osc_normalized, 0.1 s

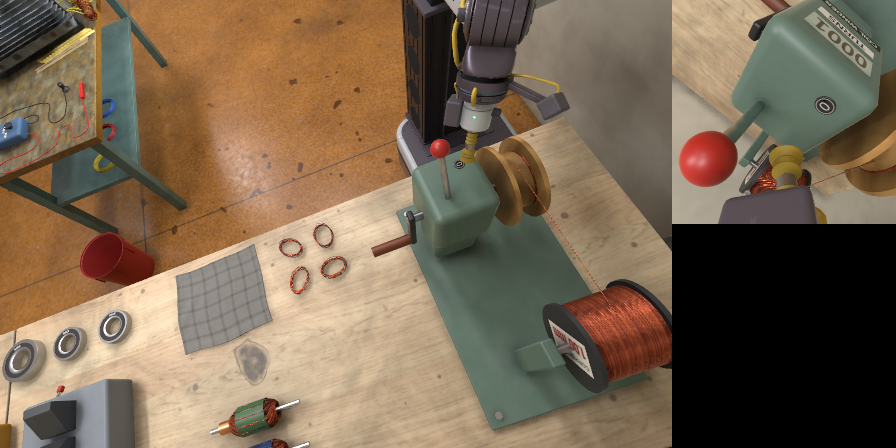R 570 -360 294, 36 -27 -89, -66 61 -45, 40. Camera 841 -545 793, -44 -6 -89, 29 93 -21

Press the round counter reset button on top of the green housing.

[-0.021, -0.010, -0.055, 0.002, 0.002, -0.007, -1.00]
